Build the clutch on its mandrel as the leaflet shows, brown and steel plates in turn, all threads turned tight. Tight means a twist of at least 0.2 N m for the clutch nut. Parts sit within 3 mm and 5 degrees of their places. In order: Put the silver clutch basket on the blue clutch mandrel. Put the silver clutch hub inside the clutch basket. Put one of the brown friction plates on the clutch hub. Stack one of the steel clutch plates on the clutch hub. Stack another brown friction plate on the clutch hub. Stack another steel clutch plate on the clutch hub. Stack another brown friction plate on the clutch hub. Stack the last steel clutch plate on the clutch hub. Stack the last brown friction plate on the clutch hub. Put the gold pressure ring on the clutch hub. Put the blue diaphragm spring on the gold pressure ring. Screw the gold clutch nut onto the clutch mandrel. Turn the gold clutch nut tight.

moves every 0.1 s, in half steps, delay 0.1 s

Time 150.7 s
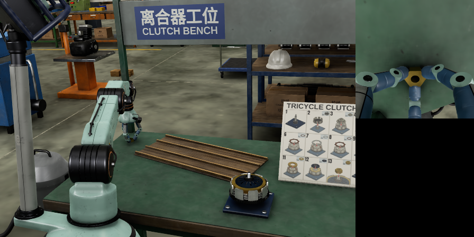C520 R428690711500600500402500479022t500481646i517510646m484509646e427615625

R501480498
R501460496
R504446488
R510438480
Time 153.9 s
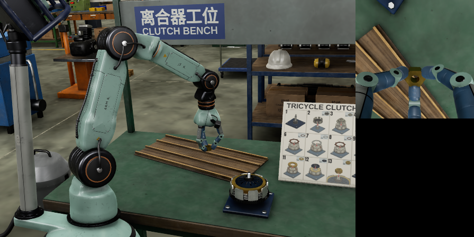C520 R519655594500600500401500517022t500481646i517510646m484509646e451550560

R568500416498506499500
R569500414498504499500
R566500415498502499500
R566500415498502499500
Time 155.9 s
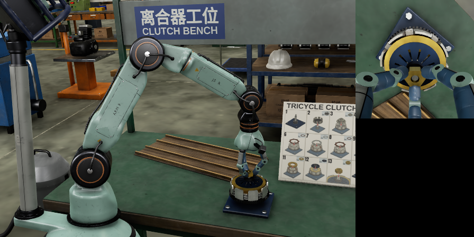C520 R548662556499600500402499522022t500481646i517510646m484509646e472558553

R500502500498546499500
R500502500498590499500
R500502500500606500500m512491493
R500502500500608500500
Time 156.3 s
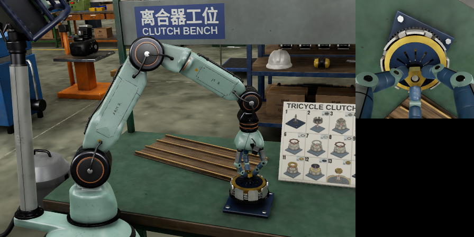C520 R548662556500600500415501552022t500481646i517509646m485510646e472558553

R500502500500608500500
R500502500500608500500
R500502500499608502500
R500502500499608502500
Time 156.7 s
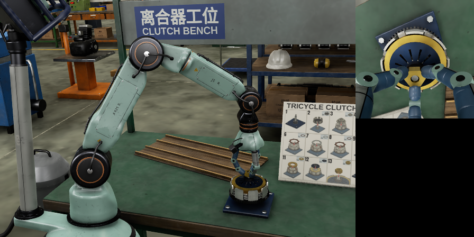C520 R548662556501600500469500595022t500481646i517509646m484509646e472558553

R500502500500608500500i486494494
R500502500500608500500
R500502500500608500500
R500502500500608500500
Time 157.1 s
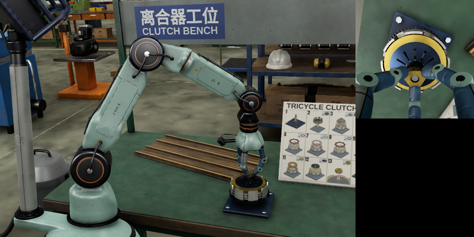C520 R548662556500600500557500582022t500481646i517509646m484509646e472558553

R500502500500608500500
R500502500500608500500
R500502500500606500500
R502502501500606500500
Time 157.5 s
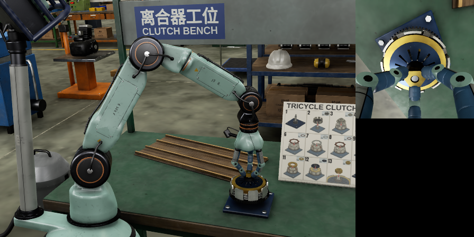C520 R548662556500600500599500515022t500481646i517510646m484509646e472558553

R502502501500606500500
R500502500500608500500
R500502500499608502500
R502502501499608502500
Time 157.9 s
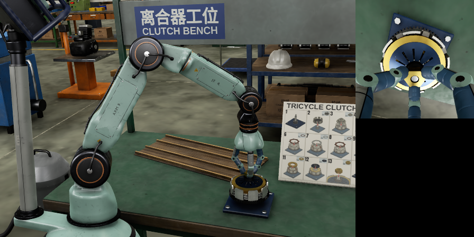C520 R548663556500600500580500440022t500481646i516510646m484509646e472558553

R502502501498606499500
R500502500498606499500
R500502500500608500500
R500502500500608500500
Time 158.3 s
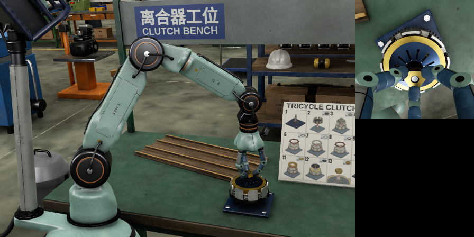C520 R548663556500600500512500401022t500481646i516510646m484509646e472558553

R500502500499608502500
R502502501499600502500t500508496i491495495m510494495
R502502501498566499500t500503499i497498499m503498499
R500502500498528499500t500499500i501500500m499500500
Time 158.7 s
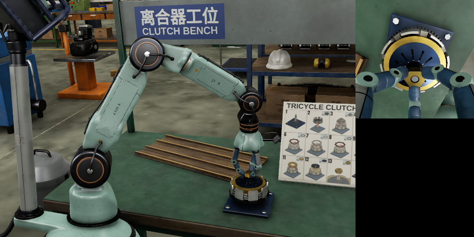C520 R548663556500600500437500422022t500481646i516510646m483509646e472558553

Rt500496500i502501500m497501500
Rt500495500i504503500m496502500
Rt500494500i505503500m494503500
Rm496503500
